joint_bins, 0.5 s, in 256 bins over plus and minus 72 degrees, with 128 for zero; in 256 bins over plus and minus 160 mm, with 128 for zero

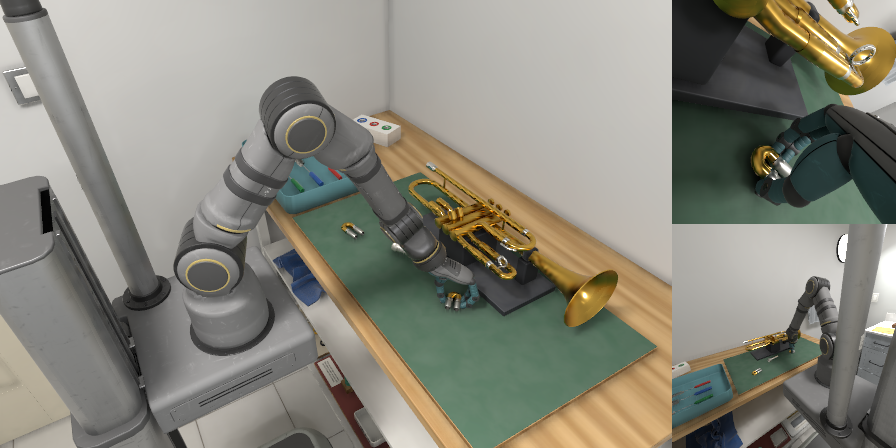R joints 23 31 17 123 -102 29 128, 471 -110 24, 0 -1 -100, 71 -71 0, 25, tips 13 17 105, 20 54 105, 6 55 106. Torso joints 581. Base. Camera -11 -626 747, 33 73 -60, 88 -47 -8

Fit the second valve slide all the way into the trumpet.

129 119 129 129 142 126 114 32 128 128 128 128 128 128 128 128 128 128 128 128 128
